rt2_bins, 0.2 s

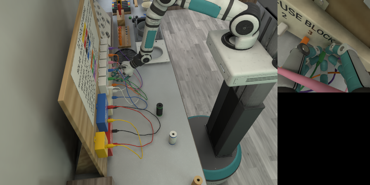R 682 -194 110, 79 0 -61, -19 -95 -24, 22, tips 0 -19 147, 18 -6 146, 11 16 147, -11 16 146, -18 -7 147. Base. Camera 561 767 1059, -1 -65 -76, -100 8 -5

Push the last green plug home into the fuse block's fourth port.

0 130 128 128 128 125 128 225 128 128 128 128 128 128 128 128 128 128 128 128 128 128 128 128 128 128
